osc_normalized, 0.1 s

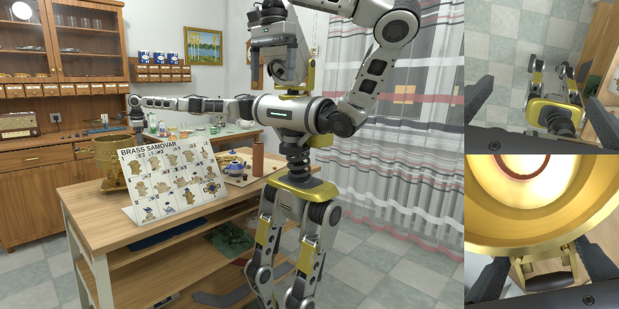R 386 -656 216, 1 0 -100, -31 -95 0, 76. L 308 147 528, 0 0 -100, 0 -100 0, 110. Base. Camera 841 661 524, -59 -76 -27, -79 62 -1

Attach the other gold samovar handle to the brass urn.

[0.000, 0.000, -0.003, -0.003, -0.005, 0.002, -0.63, 0.000, 0.000, 0.000, 0.000, 0.000, 0.000, -1.00, 0.000, 0.000, 0.000]
